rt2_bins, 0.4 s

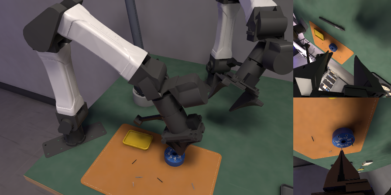R 309 -67 50, 38 30 -87, -60 80 1, 1. L 263 116 119, -1 -59 -81, 65 61 -45, 75. Camera 620 -337 567, -69 38 -62, 50 87 -2

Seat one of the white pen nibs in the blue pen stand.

0 130 130 125 129 127 128 254 128 128 128 128 128 128 1
